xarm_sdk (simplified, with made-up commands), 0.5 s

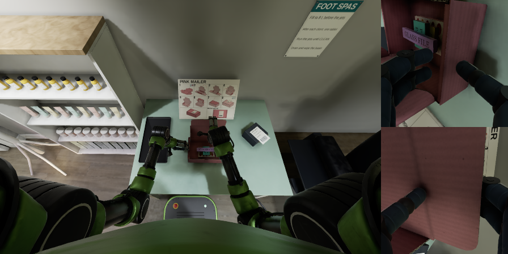R 539 -119 249, 88 -1 -48, 47 -1 88, 41, tips 0 -30 146, 12 28 147, -12 28 146. L 453 36 93, -1 -74 -67, 2 67 -74, 26, tips 0 22 145, 12 -21 147, -12 -21 147. Base. Head 0 60. Camera 99 0 976, 50 0 -87, 0 -100 0
right.set_servo_cartesian([539.3, -118.8, 249.1, 118.4, -0.3, 89.1])
right.set_gripper_position(277)
right.move_thumb(0.0, -29.7, 146.1)
right.move_index(11.5, 28.5, 146.8)
right.move_middle(-11.5, 28.4, 146.4)
left.set_servo_cartesian([453.0, 36.1, 93.5, -132.3, 0.2, 178.9])
left.set_gripper_position(174)
left.move_thumb(0.0, 21.7, 145.1)
left.move_index(11.5, -21.2, 146.6)
left.move_middle(-11.5, -21.3, 146.6)
base.move(0.0, 0.0, 0.0)
head.move(0.1, 60.0)

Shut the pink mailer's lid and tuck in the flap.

right.set_servo_cartesian([533.3, -118.8, 250.6, 118.3, -0.3, 89.1])
right.set_gripper_position(220)
right.move_thumb(0.0, -24.1, 145.5)
right.move_index(11.5, 25.8, 146.8)
right.move_middle(-11.5, 28.5, 146.4)
left.set_servo_cartesian([452.6, 30.7, 78.9, -132.2, 0.2, 178.9])
left.set_gripper_position(108)
left.move_thumb(0.0, 17.7, 145.1)
left.move_index(11.5, -16.1, 146.6)
left.move_middle(-11.5, -16.3, 146.6)
base.move(0.1, 0.0, 0.0)
